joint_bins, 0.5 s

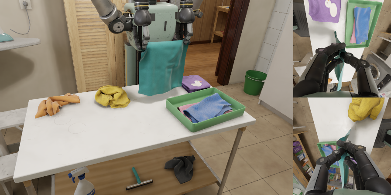R joints 157 37 -129 112 -74 38 -25, 491 -234 1096, 20 -1 -98, -98 0 -20, 0, tips 0 -2 144, 23 -5 144, 0 12 150, -23 -5 144. L joints 146 5 -112 92 -70 45 -3, 494 -24 1098, 17 -1 -99, 99 1 17, 0, tips 0 3 142, 23 0 144, 0 -12 148, -23 0 144. Torso joints 604. Base. Camera 1327 -592 1374, -78 36 -51, 40 92 3

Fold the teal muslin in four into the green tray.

128 128 128 128 128 128 128 0 128 128 128 128 128 128 128 128 128 128 128 128 128 128 128 128 128 128 128 0 128 128 128 128 128 128 128 128 128 128 128 128 128 128 128 128
